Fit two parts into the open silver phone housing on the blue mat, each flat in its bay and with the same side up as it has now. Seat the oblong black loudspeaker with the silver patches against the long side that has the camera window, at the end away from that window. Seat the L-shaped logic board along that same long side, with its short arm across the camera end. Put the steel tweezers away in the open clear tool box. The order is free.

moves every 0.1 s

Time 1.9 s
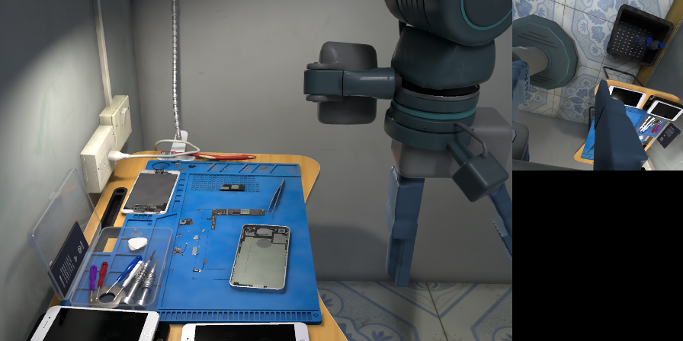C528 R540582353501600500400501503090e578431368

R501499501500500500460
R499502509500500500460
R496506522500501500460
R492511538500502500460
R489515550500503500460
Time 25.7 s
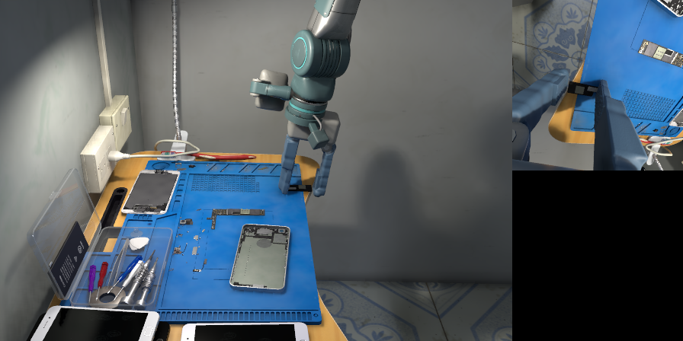C528 R521630473483599500401483502043e561478451

hold
hold
R501499499500500501497
hold
R501499500500500500500
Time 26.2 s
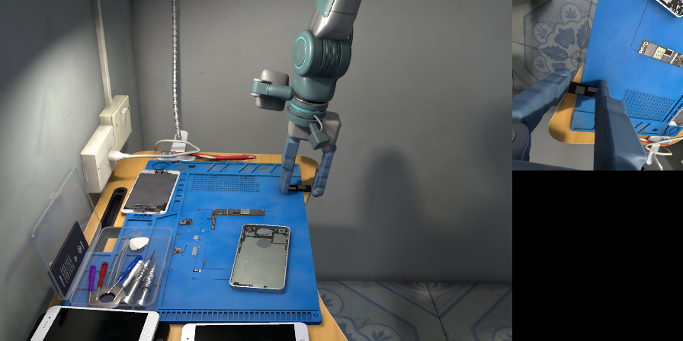C528 R521630473483598500402483502043e561478451

hold
hold
hold
R497488496500502498500
R495479492500506495500
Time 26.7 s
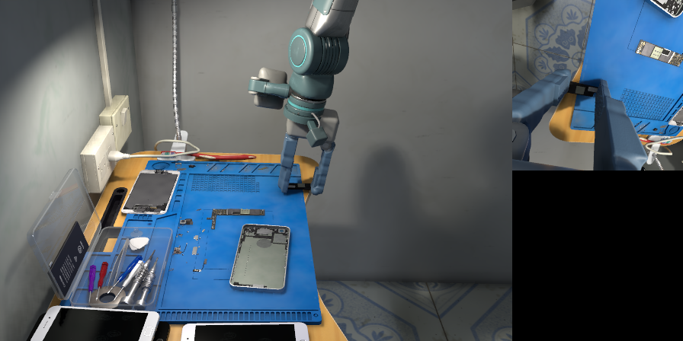C528 R520627473485599501401485504043e561477451

R494481483500515494500
R497491475499524495500
R497498468499529497500
R497499468499531498500
R497499468499531498500
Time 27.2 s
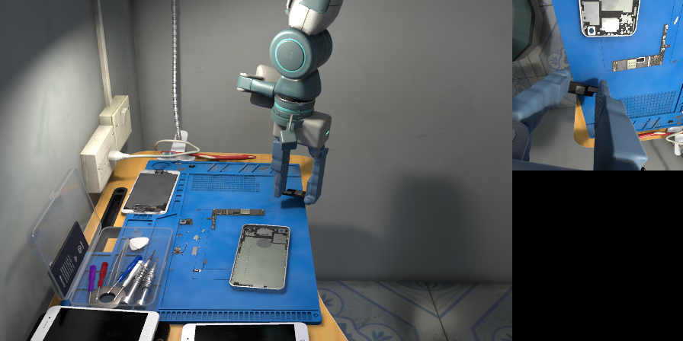C528 R518624459493600504412492547043e556473440

R497499468498530497500
R497499468498530498500
R497500469498530498500
R497500468497530498500
R497500468497530499500
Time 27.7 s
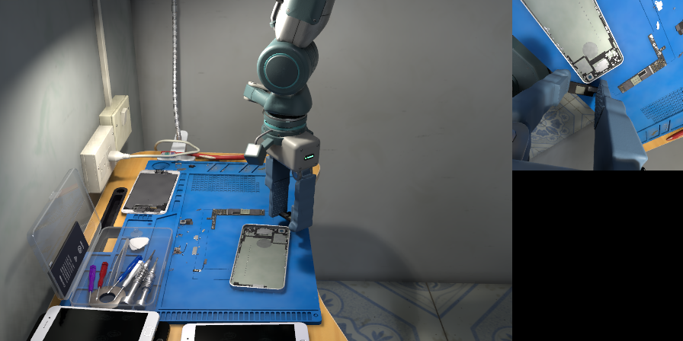C528 R516625443499600502448498586043e551472429

R497499468497530499500
R498499468497530499500
R497499468497530499500
R498499469497529500500
R498499475497524500500
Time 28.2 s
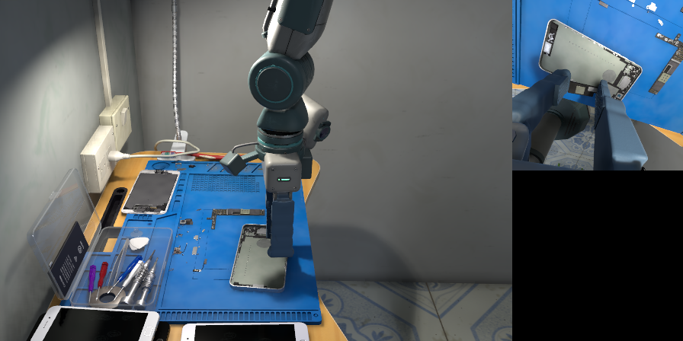C528 R515625427500600498499502600043e548472420

R499499482498517500500
R499499490498509500500
hold
hold
R501499500500500500500
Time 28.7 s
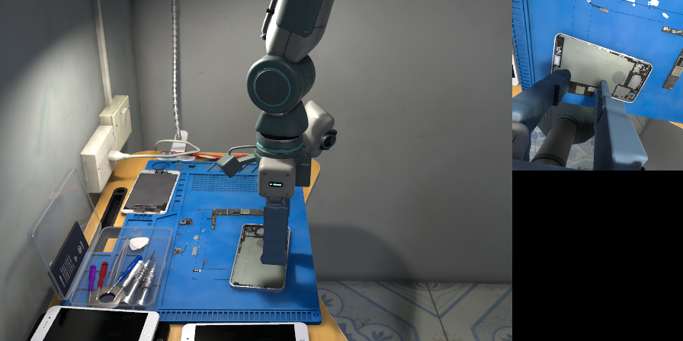C528 R514625424500600496510504599043e548472417

hold
hold
R499505499
R497511498500501501500
R497511498
R499506499
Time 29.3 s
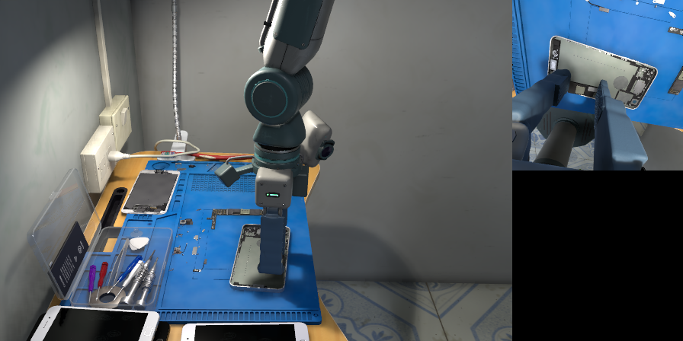C528 R513629423500600496511504599043e547475417

hold
R501499500501500500512
hold
hold
hold
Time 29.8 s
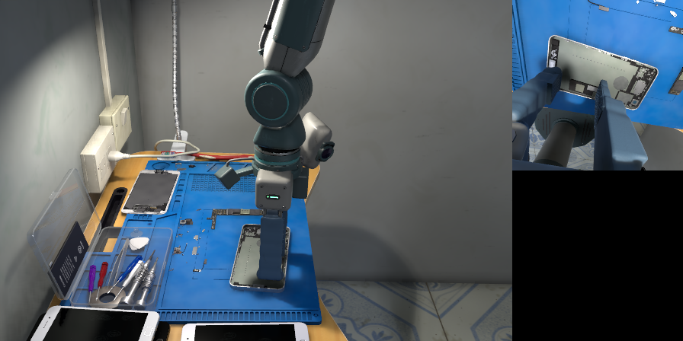C528 R513630423500600497511503599055e546476417

hold
hold
R500499497
R500499494
R499499491499500500500
R499498490
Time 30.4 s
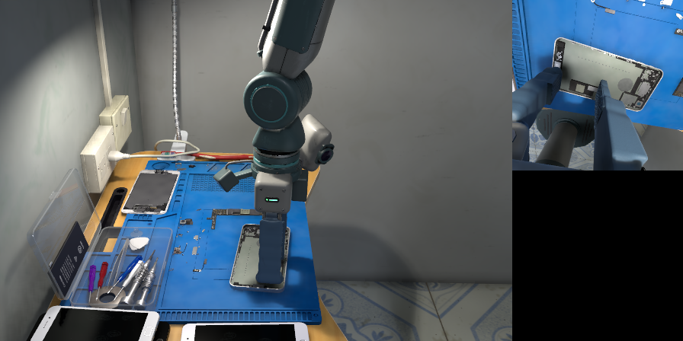C528 R513630422500600497511503599055e546476416

R499498490498500501500
R500499489
R500499491499500500500
R500499492
R500498494
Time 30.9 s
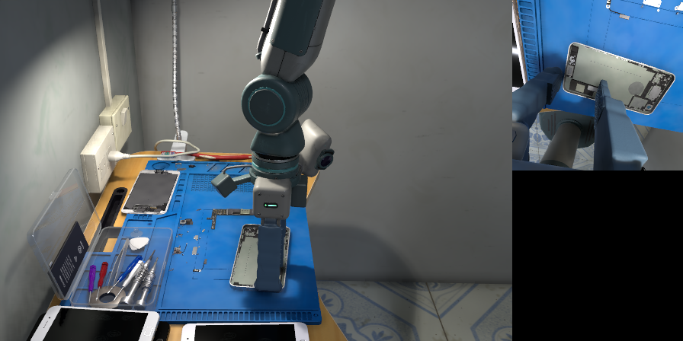C528 R512630417499600495511505599055e545476413

R500499495
hold
hold
hold
R501496500
R501492502500499500500
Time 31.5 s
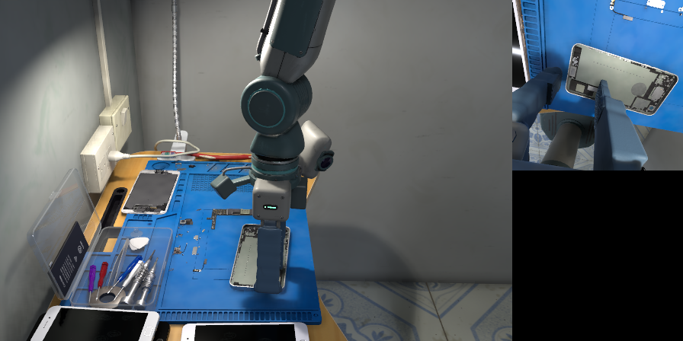C528 R512629416499600495511506599055e545475413

R498485504500495500500
R495481507500489500473
R489486513501477500500
R483494520501466500500
R481500523502461500500
